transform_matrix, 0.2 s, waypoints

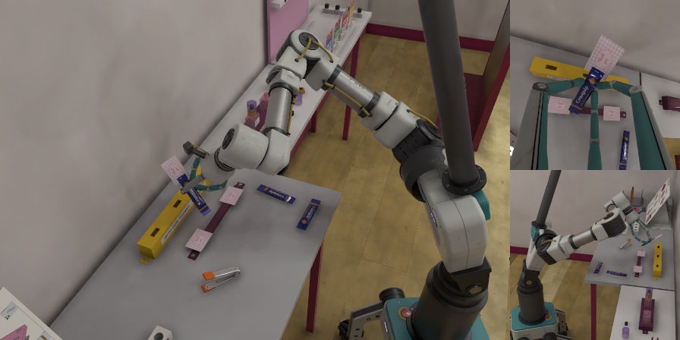R 718 -143 143, 48 -43 -76, -68 -73 -2, 22, tips 0 -30 201, 10 4 198, -10 4 199. Base. Camera 550 690 947, 1 -74 -68, -100 3 -4
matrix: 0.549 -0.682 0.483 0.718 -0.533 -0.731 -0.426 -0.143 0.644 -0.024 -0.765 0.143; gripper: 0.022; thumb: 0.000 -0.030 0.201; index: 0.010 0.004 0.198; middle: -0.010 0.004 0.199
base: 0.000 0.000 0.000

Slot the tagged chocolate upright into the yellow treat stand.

matrix: 0.525 -0.535 0.662 0.710 -0.340 -0.845 -0.412 -0.185 0.780 -0.009 -0.626 0.147; gripper: 0.007; thumb: 0.000 -0.023 0.199; index: 0.010 0.000 0.198; middle: -0.009 -0.001 0.198
